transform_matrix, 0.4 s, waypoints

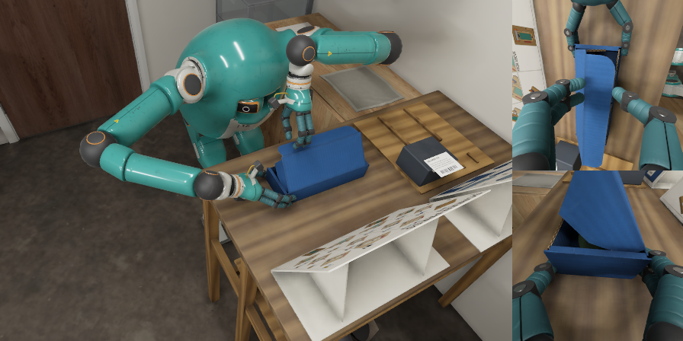R 474 -138 884, 7 88 -47, 100 -3 9, 103, tips 0 -61 146, 12 60 147, -12 58 147. L 441 -77 1015, 28 -12 -95, -95 8 -29, 37, tips 0 29 144, 12 -24 145, -12 -26 145. Base. Camera 992 -602 1716, -54 40 -74, 53 84 7
right matrix: -0.065 0.996 0.069 0.474 0.476 -0.030 0.879 -0.138 0.877 0.090 -0.472 0.884; gripper: 0.103; thumb: 0.000 -0.061 0.146; index: 0.012 0.060 0.147; middle: -0.012 0.058 0.147
left matrix: -0.109 -0.954 0.279 0.441 -0.990 0.078 -0.119 -0.077 0.092 -0.290 -0.953 1.015; gripper: 0.037; thumb: 0.000 0.029 0.144; index: 0.012 -0.024 0.145; middle: -0.012 -0.026 0.145
base: 0.000 0.000 0.000

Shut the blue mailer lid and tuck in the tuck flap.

right matrix: -0.051 0.996 0.072 0.474 0.474 -0.040 0.880 -0.138 0.879 0.079 -0.470 0.884; gripper: 0.088; thumb: 0.000 -0.046 0.148; index: 0.012 0.046 0.149; middle: -0.012 0.046 0.148
left matrix: -0.099 -0.981 0.168 0.453 -0.991 0.083 -0.103 -0.079 0.087 -0.177 -0.980 1.028; gripper: 0.047; thumb: 0.000 0.033 0.146; index: 0.012 -0.031 0.146; middle: -0.012 -0.031 0.147
